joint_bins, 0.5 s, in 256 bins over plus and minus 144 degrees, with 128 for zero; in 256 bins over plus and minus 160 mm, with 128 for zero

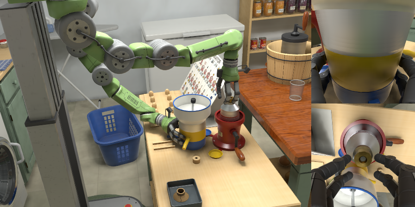R joints -16 46 23 27 138 123 -123, 640 -30 231, -6 -1 -100, 11 -99 0, 41, tips 18 -29 147, 18 28 147, -18 28 147, -18 -28 147. L joints -4 -17 34 27 142 -62 -38, 484 5 53, 70 -71 -10, -71 -71 0, 113, tips 18 65 148, 18 -64 148, -18 -64 147, -18 65 148. Torso joints 766. Base. Camera 222 -1206 856, 8 88 -46, 99 -13 -7

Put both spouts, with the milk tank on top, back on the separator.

128 128 130 124 128 126 106 28 128 130 128 128 125 128 128 121 128 128 135 128 128 128 128 128 128 128 128 199 128 128 128 128 128 128 128 128 128 128 128 128 128 128 128 128
